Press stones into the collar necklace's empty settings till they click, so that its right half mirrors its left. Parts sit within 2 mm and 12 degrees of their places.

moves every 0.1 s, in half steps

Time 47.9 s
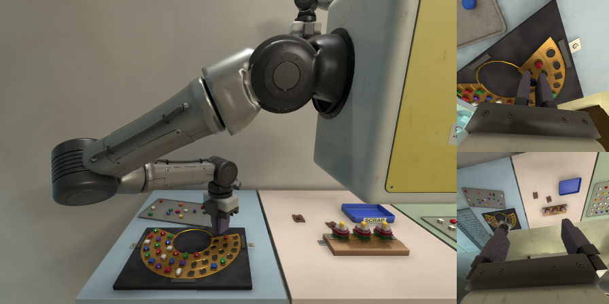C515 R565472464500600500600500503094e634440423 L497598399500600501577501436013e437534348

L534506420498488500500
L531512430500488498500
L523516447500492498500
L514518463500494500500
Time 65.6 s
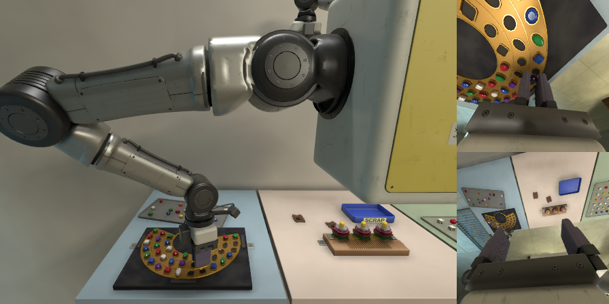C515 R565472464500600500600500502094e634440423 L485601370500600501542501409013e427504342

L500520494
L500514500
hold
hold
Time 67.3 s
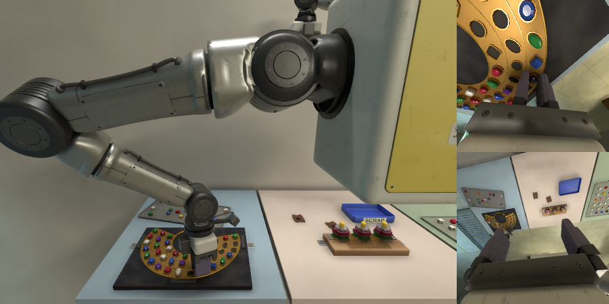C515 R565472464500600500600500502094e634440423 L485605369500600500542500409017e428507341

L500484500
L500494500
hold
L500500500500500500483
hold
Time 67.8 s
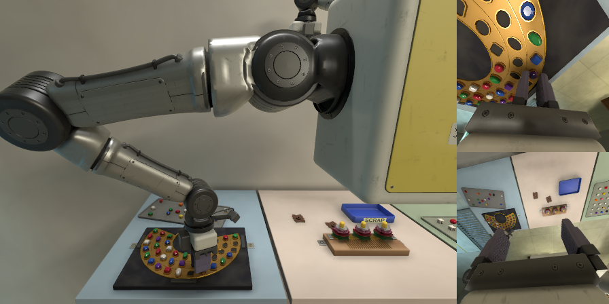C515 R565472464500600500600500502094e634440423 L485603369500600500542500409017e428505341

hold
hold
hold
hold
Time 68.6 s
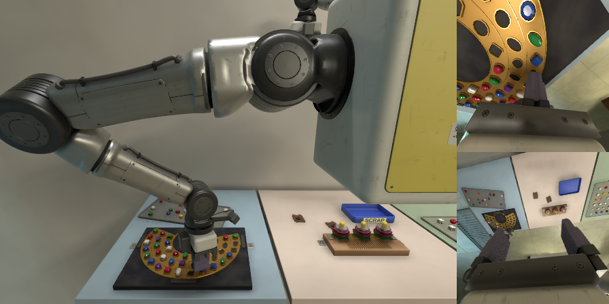C515 R565472464500600500600500503094e634440423 L485604370500600500542500409000e428507341

L500522500
L500528500
L500530500
hold
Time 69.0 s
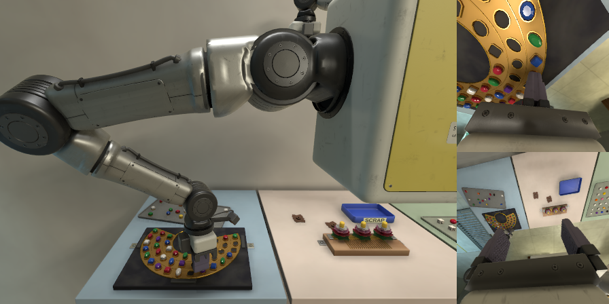C515 R564472464500600500600500503094e634440423 L485604369501600501542500409000e428507341

hold
L500502500
L498478504498500502521
L495468522500504500500
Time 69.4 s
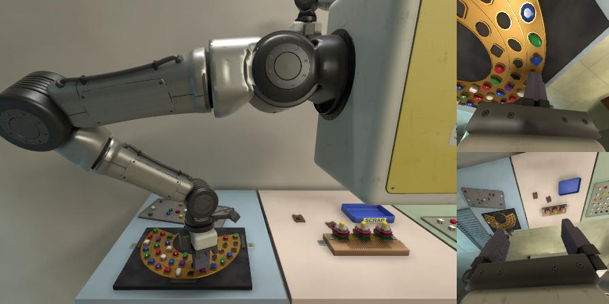C515 R565472464500600500600500502094e634441423 L485601370500600500542500409000e428505341

L486474543500508500500
L479486569500508500500
L476492589500510500500
L473496599500512500500
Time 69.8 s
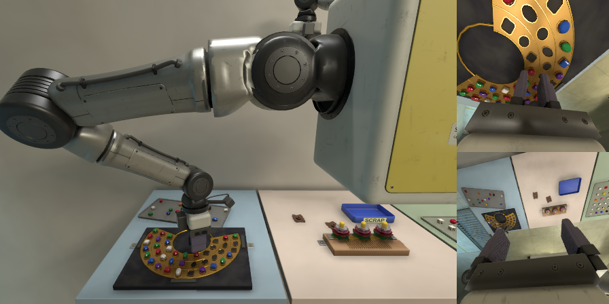C515 R565472464500600500600500502094e634440423 L481599386501600500535500406021e428505343

L473498599500512500500
L475500599502512500500
L475500597502512502500
L473502597500510502500
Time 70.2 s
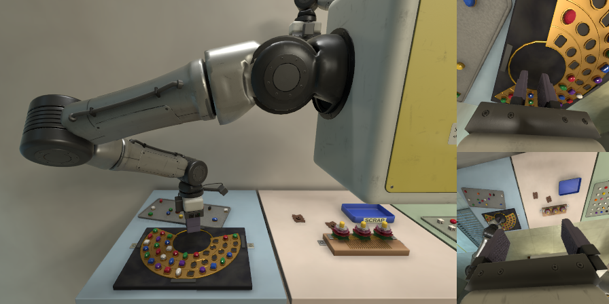C515 R565472464500600500600500502094e634440423 L475598407500600500527500404021e430515347

L473504599500510500500
L473504599500512500500
L473506597502512500500
L473508597502512500500
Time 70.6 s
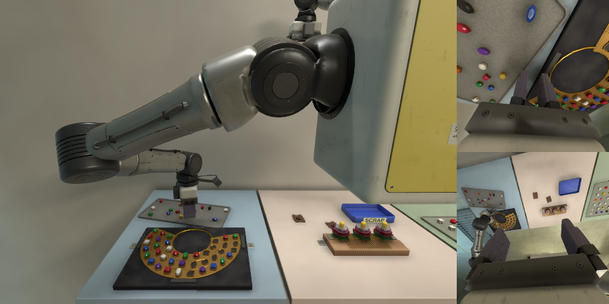C515 R565472464500600500600500502094e634440423 L469600428501600500519500402021e435527356

L473508595500510502500
L476508589500510502500
L478510579502512502500
L483514559502510502500
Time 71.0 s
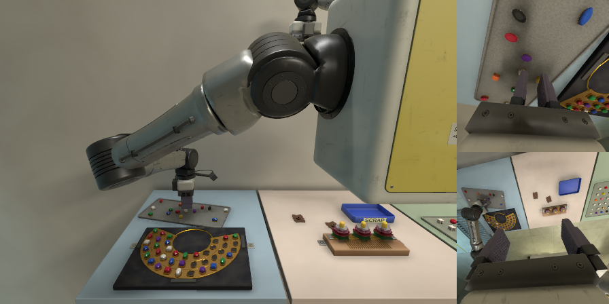C515 R565472464500600500600500502094e634440423 L464601446501600500510500401021e442536368

L488516539500506502500
L493518518
L496518506
L498512500
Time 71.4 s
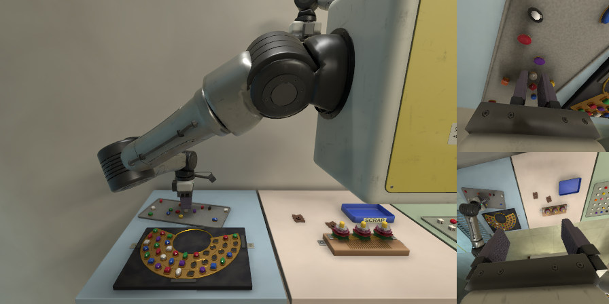C515 R565472464500600500600500503094e634440423 L462605450500600500509500400021e445538373

L500506498
hold
hold
L500510500
L502520500500502500500
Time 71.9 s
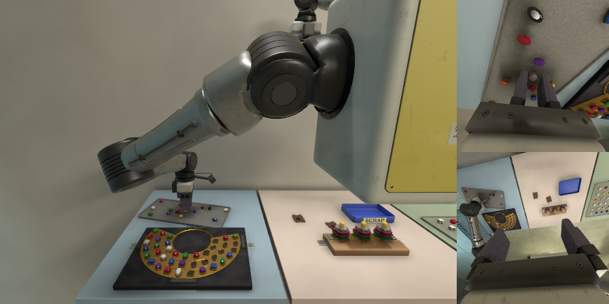C515 R565472464500600500600500503094e634440423 L462606450500600500509500400021e446539373

L502520500
L500512500
hold
hold
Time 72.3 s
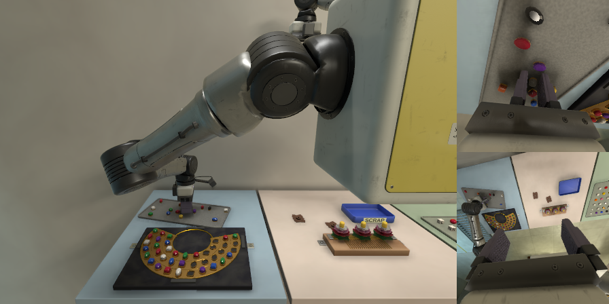C515 R565472464500600500600500502094e634440423 L462609450500600500508500400021e446540373

L500500500500500500479
hold
hold
hold
hold
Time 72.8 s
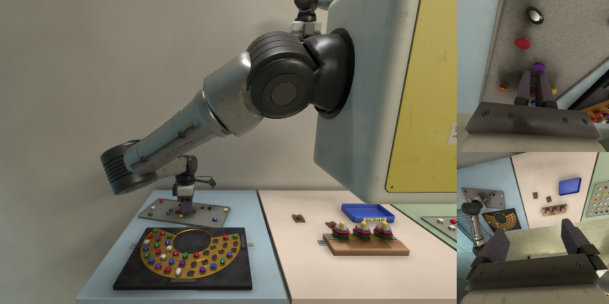C515 R565472464500600500600500502094e634440423 L462609450500600500508500400013e446540373

hold
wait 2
L500482500
L502464496500498500500
L505462480500490500500
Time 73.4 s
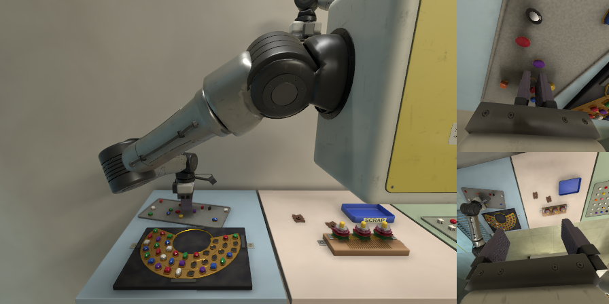C515 R565472464500600500600500502094e634440423 L463605450500600500508500400013e445539372

L514470457500482500500
L524478429500474498500
L531482408500468498500
L533486400500468500500
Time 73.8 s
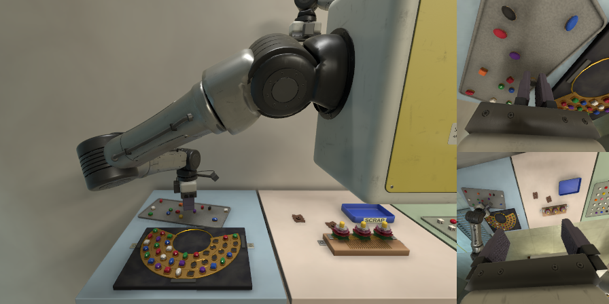C515 R565472464500600500600500503094e634440423 L467600436500600501526501403013e439533362

L535488400500468500500
L535492400498466498500
L535494400498466498500
L533496400500466500500
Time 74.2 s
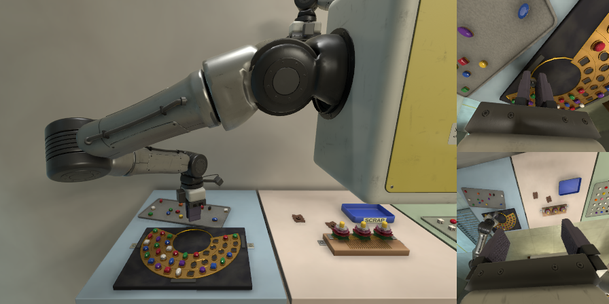C515 R565472464500600500600500502094e634440423 L475597415500600500549500413013e433523351

L535500400500468500500
L535502400500468498500
L533504400498466498500
L531508408498466500500
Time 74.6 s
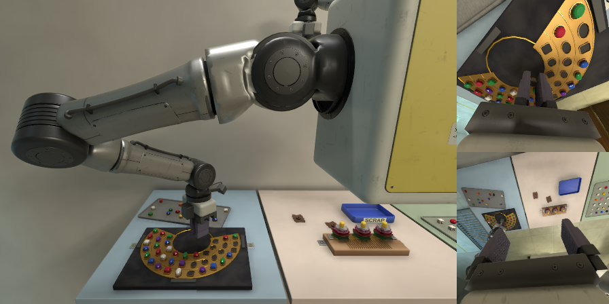C515 R565472464500600500600500502094e634440423 L482598394500600501568500427013e429514344

L528510421500468500500
L521514441500474500500
L514518459500482500500
L507520480
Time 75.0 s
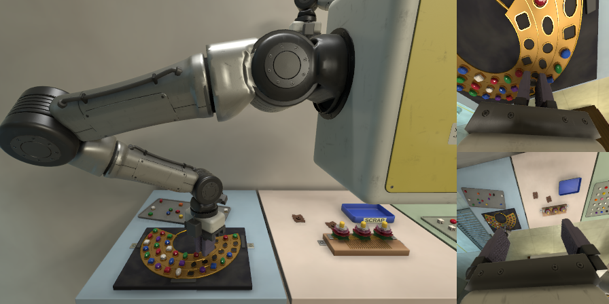C515 R565472464500600500600500502094e634440423 L487601380500600501581501441013e429512341

L502520494
L500512500
hold
hold
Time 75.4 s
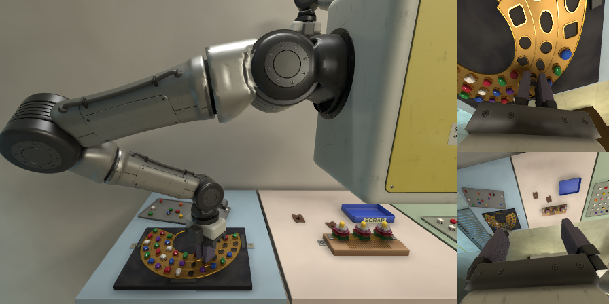C515 R565472464500600500600500502094e634440423 L487603379500600501581501442013e429515340

L500506502
L500510502
L500510500
L498508500500500500510
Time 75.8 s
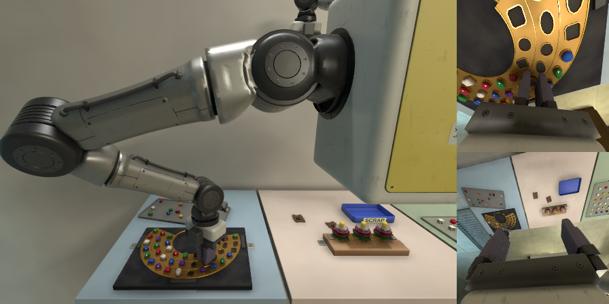C515 R565472464500600500600500503094e634440423 L487605379500600501581501442013e430516340

L498506500500500500504
hold
hold
hold
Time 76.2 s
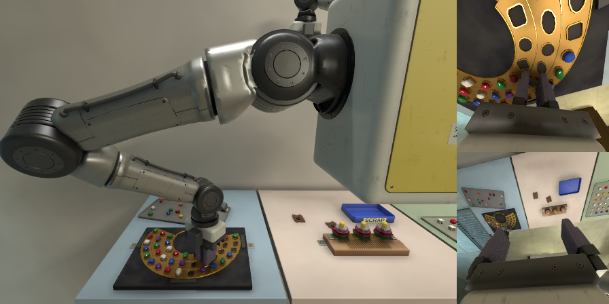C515 R565472464500600500600500503094e634440423 L487606379500600501581501442017e430516340

hold
L500498500
L500488500
L500480500
L500484500
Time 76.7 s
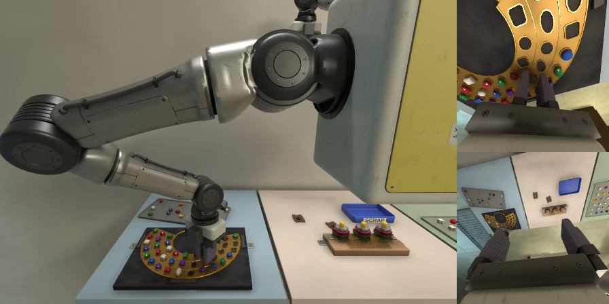C515 R565472464500600500600500502094e634440423 L487603379500600501581501442017e429515340

hold
hold
L500500500500500500483
hold
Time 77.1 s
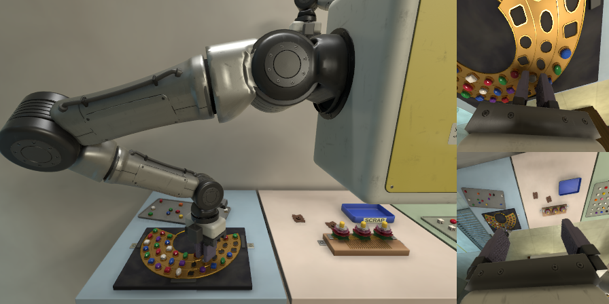C515 R565472464500600500600500502094e634440423 L487603379500600501581501442017e429514340

hold
hold
hold
hold
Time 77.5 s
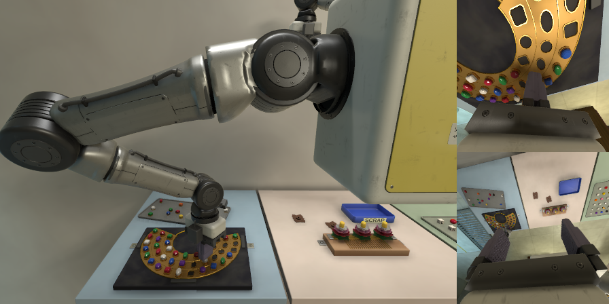C515 R565472464500600500600500502094e634440423 L487603379500600501581501442000e429514340

L500502500
L500508500
L500514500
L500518500
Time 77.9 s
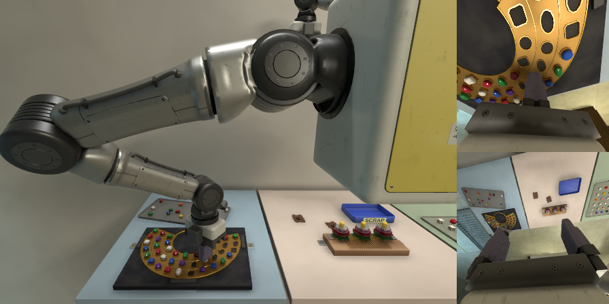C515 R565472464500600500600500503094e634440423 L487604379500600501581501442000e430515340

L500524500
L500528500
L500530500
L500530500500498500500
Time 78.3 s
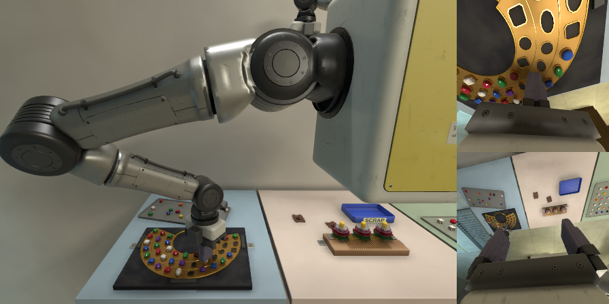C515 R564472464500600500600500503094e634440423 L487604379500600500581500442000e430516340

hold
hold
L500502500
L498478504500498500521
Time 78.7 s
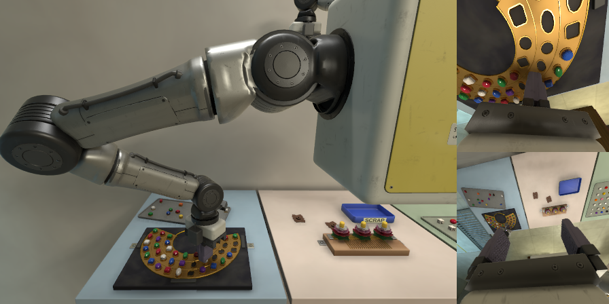C515 R565472464500600500600500502094e634441423 L488604379500600500582500442000e430515340

L489468521500494500500
L474474541502490500500
L463488564502486500500
L454494582500482500500
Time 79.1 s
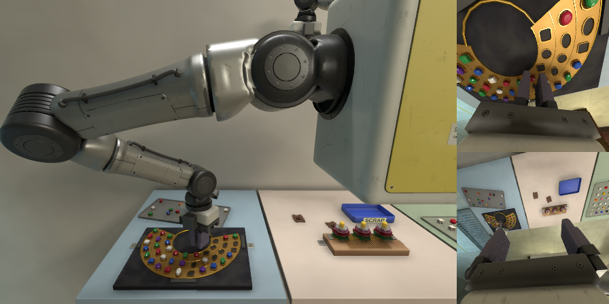C515 R565472464500600500600500503094e634440423 L481599389500600500586500450018e429511342

L448494591500482500500
L447496593500482500500
L446498591500482500500
L448500591500482500500
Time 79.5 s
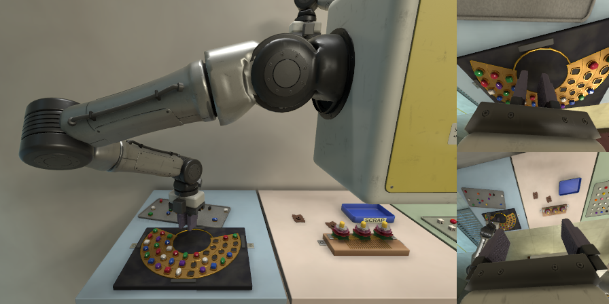C515 R565472464500600500600500502094e634440423 L470598409500600500592500462021e430516346

L446500591500482500500
L446502591500480500500
L447502593502480502500
L449502593502482502500
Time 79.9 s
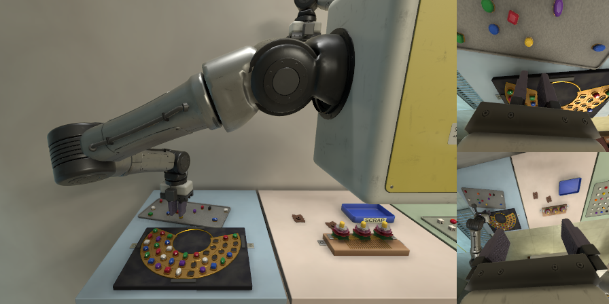C515 R565472464500600500600500503094e634440423 L458599429500600500597500475021e434527353

L448504591500482502500
L446504591500482502500
L446506591502482502500
L447506593502482502500
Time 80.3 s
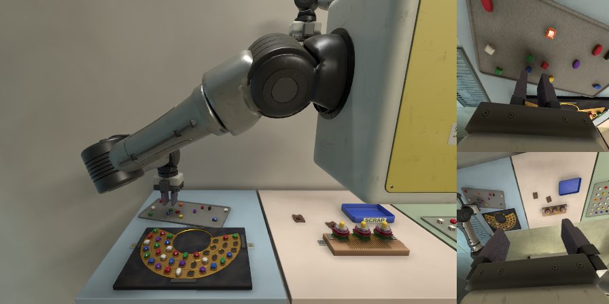C515 R565472464500600500600500502094e634440423 L447599448500600500599500489021e441536366

L446508591500482502500
L446508591500480502500
L450510585500480502500
L456510574502482502500
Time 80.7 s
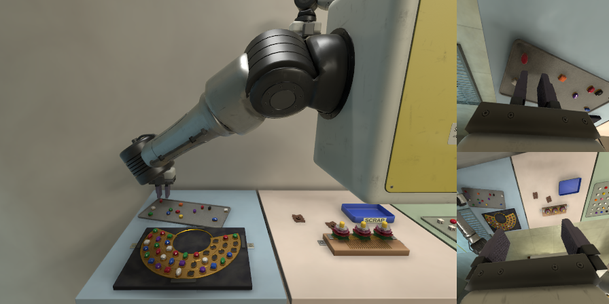C515 R565472464500600500600500502094e634440423 L436601466501600500600499503021e452539386

L467512556502486502500
L478512537500490502500
L487516517
L494518504
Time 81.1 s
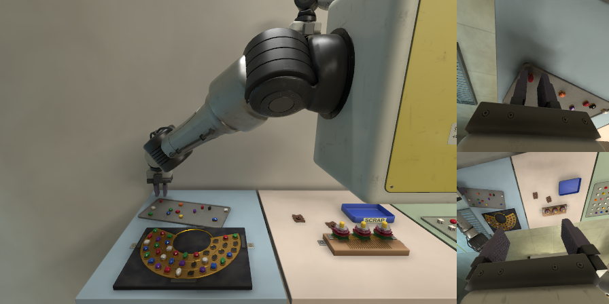C515 R565472464500600500600500503094e634440423 L432604473501600500600499509021e462535400

L498514498
hold
L500500502500500502500
hold
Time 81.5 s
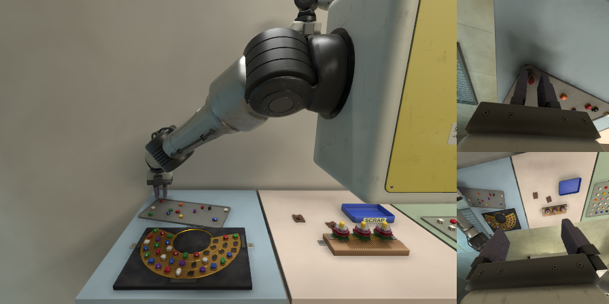C515 R565472464500600500600500503094e634440423 L432605473500600500600500509021e463536401

L500502500
L500512498
L500520500
L500518500
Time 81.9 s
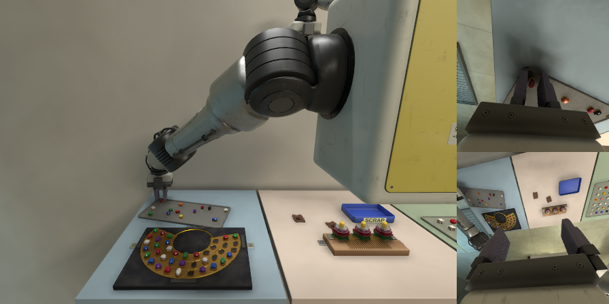C515 R565472464500600500600500502094e634440423 L432608473500600500600500509021e464536402

L500510502
L498504500
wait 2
L500500500500500500479
hold
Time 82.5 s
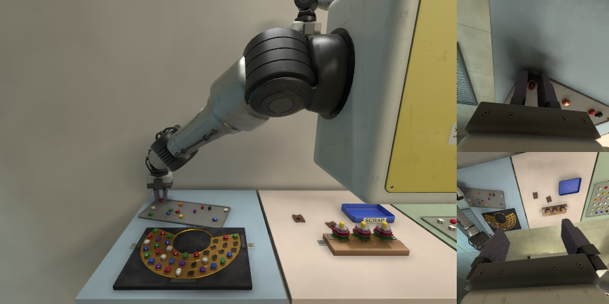C515 R565472464500600500600500502094e634440423 L432609473500600500600500509021e465536404

hold
hold
hold
hold
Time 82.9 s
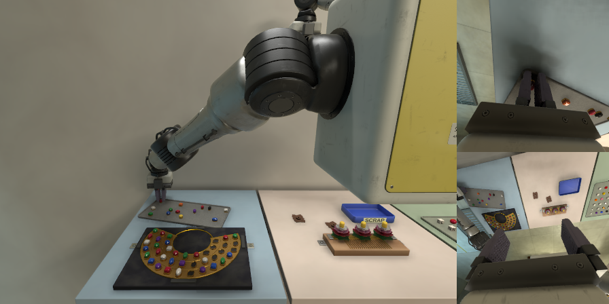C515 R565472464500600500600500503094e634440423 L432609473500600500600500509010e465536404

hold
hold
L500482500
L502466498
L509464482500502500500
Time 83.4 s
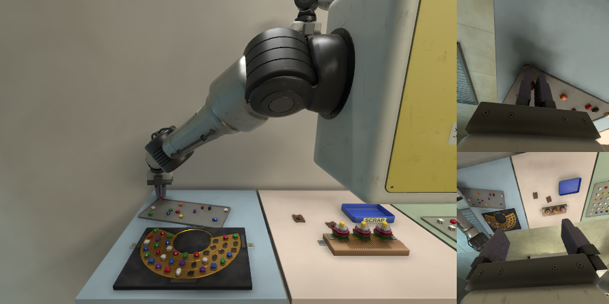C515 R565472464500600500600500502094e634440423 L432604473500600500600500509010e463536401

L524474463
L541482440500504500500e437514407
L552486423500504498500
L556488415500506498500
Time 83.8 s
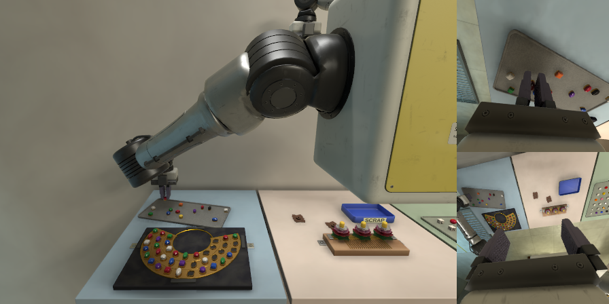C515 R565472464500600500600500503094e634440423 L441600460499600501600501506010e450539382

L558490415
L560492415498504498500
L560492413498504498500
L558494413500506498500
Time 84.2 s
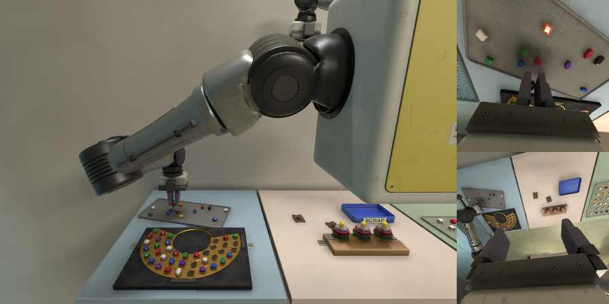C515 R565472464500600500600500502094e634440423 L454598442499600500600501502010e441536364

L558496415
L558498415500504500500
L560498415498506500500
L560500415498506498500
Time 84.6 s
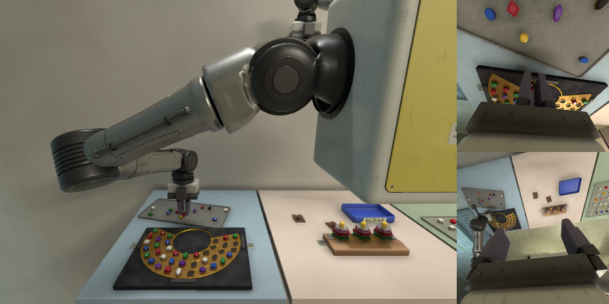C515 R565472464500600500600500502094e634440423 L467597423499600500600501498010e435530353

L558500415500504498500
L558502415500504500500
L558502415500504500500
L560504415500504498500
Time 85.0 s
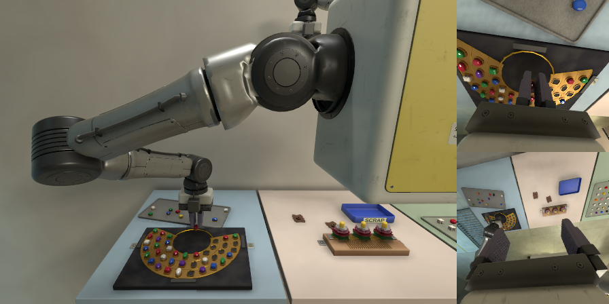C515 R565472464500600500600500502094e634440423 L480598405499600501600501495010e432524346

L558506415500504498500
L554508421498504500500
L549510430498506500500
L537512448
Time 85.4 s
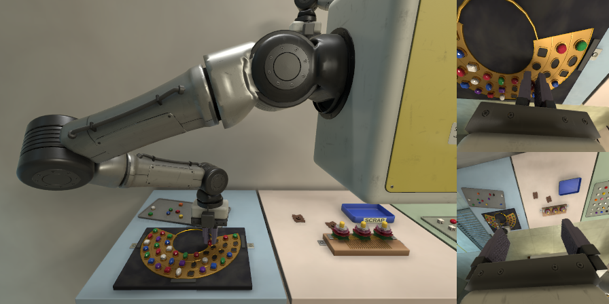C515 R565472464500600500600500502094e634440423 L491599389500600500600500492010e432523341

L524516465
L511518483
L504518494500502500500
L500514498
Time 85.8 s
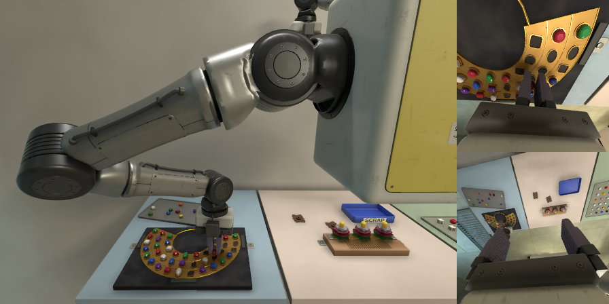C515 R565472464500600500600500502094e634440423 L493603386500600500600500491010e433526339

L500506500
hold
hold
L500504500
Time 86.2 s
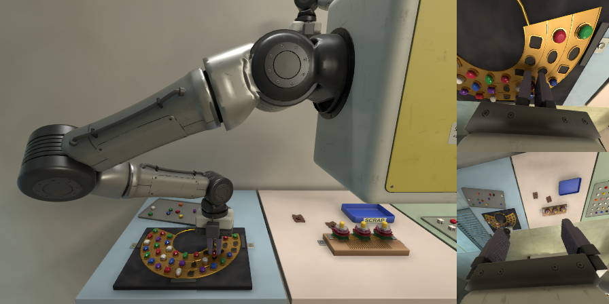C515 R565472464500600500600500502094e634440423 L493603386500600500600500491010e434527339

L500510500
L500510500
L500508500500498500510
L500506500500498500504
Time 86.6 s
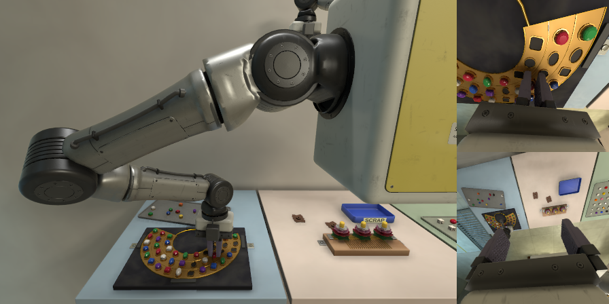C515 R565472464500600500600500502094e634440423 L493605386500600500600500491010e434528339

hold
hold
L500498502
L500488502
